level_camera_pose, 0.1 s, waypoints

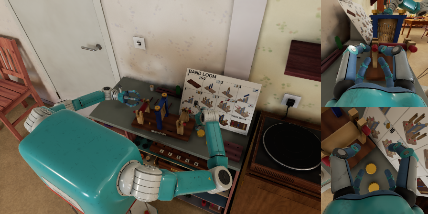R 134 1009 865, -14 76 63, 93 32 -18, 82, tips 0 -48 123, 48 0 123, 0 47 123, -47 0 123. L -221 1010 1045, 94 1 -33, -23 -71 -67, 30, tips 0 21 123, 22 0 123, 0 -22 123, -21 0 123. Base. Camera 1125, -6 72 69, 100 8 0
R533752466486576563593532482082t500500500i500500500m500500500r500500500 L445752511594501467477429433030t500500500i500500500m500500500r500500500 B500500500

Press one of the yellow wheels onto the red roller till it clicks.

R536762466484559579580554475083 Lt500499499i500500499m500499499r501500500 B501500500
